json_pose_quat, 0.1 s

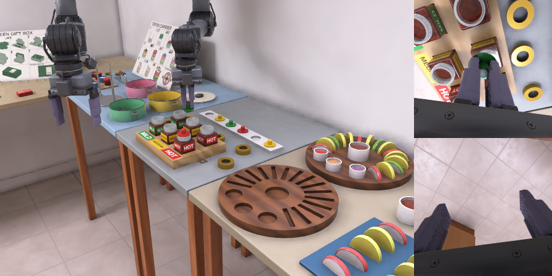R 546 -276 195, 5 0 -100, 50 87 2, 94. L 378 73 133, 0 0 -100, 23 97 0, 14. Base. Camera 1561 -265 573, -86 29 -42, 33 94 -3
{"right": {"position": [0.546, -0.276, 0.195], "rotation": [0.023, 0.256, 0.966, 0.006], "gripper": 0.094}, "left": {"position": [0.378, 0.073, 0.133], "rotation": [0.000, -0.116, -0.993, -0.001], "gripper": 0.014}, "base": [0.000, 0.000, 0.000]}

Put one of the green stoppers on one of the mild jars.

{"left": {"position": [0.356, 0.025, 0.139], "rotation": [0.001, -0.116, -0.993, 0.001], "gripper": 0.001}}
